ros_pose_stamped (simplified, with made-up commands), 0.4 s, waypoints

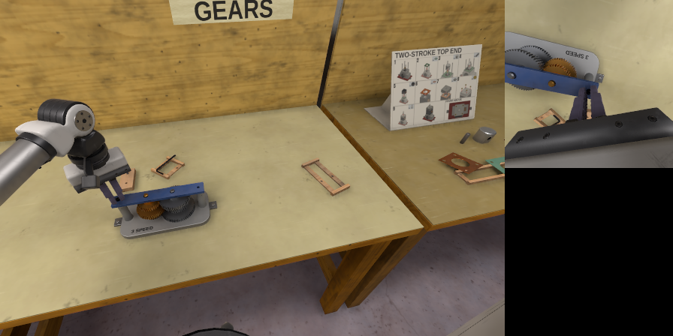R 726 133 102, 0 0 -100, -28 96 0, 8. Base. Camera 246 -32 555, 67 -28 -68, -39 -92 0
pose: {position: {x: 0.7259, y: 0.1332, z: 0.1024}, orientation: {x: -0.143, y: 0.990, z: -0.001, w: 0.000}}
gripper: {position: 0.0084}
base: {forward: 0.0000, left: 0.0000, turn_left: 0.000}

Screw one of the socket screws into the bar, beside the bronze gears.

pose: {position: {x: 0.7272, y: 0.1336, z: 0.1024}, orientation: {x: 0.180, y: 0.984, z: 0.002, w: 0.003}}
gripper: {position: 0.0234}
base: {forward: 0.0001, left: 0.0000, turn_left: 0.000}
